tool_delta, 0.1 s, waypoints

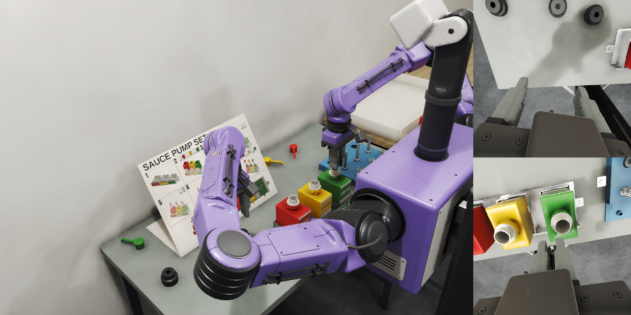R 255 748 1094, 1 100 1, 73 -2 68, 12. L -60 705 820, 0 100 0, 87 0 48, 68. Base. Camera 925, -4 54 84, 100 7 0

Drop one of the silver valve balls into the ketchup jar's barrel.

R504455497501500500496 L500499500500500499500
